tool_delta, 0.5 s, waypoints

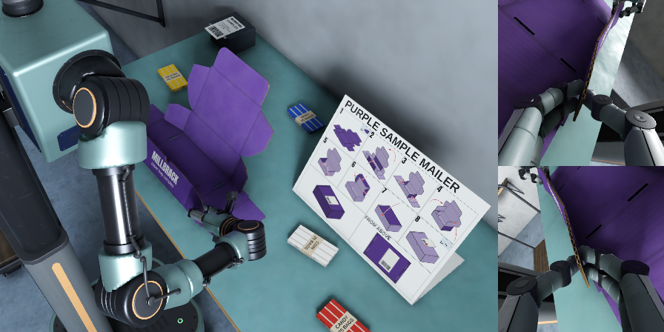R -130 1109 779, -55 50 67, 79 57 22, 0, tips 0 -8 144, 12 4 145, -12 9 148. L -349 1109 1050, 54 50 -67, -38 -56 -73, 0, tips 0 8 144, 12 -4 145, -12 -8 148. Base. Camera 1150, 0 77 64, 100 0 0

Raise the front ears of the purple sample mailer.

R510508501503502582500t500525485i500485493m500470482 L510492501496502417500t500474484i500514493m500530482 B500500500
